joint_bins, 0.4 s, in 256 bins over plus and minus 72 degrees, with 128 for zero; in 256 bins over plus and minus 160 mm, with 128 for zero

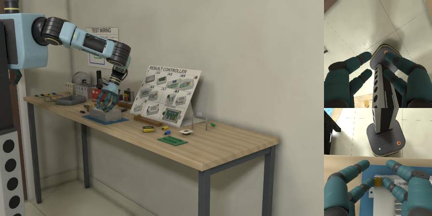R joints 60 48 -83 88 95 -91 -35, 379 -215 79, -48 15 -86, 29 96 0, 27, tips 19 -22 131, 19 22 131, -19 14 129, -19 -14 129. L joints 108 107 -119 135 -102 85 -24, 301 379 181, 0 0 -100, 58 -82 0, 21, tips 18 19 131, 19 -19 131, -19 -19 131, -19 19 131. Torso joints 814. Base. Camera -1021 -1377 461, 84 49 -21, 50 -86 -1

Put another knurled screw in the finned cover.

114 156 133 155 130 179 202 63 128 128 128 128 128 128 128 128 128 128 128 128 128 128 128 128 128 128 128 49 128 128 128 128 128 128 128 128 128 128 128 128 128 128 128 128
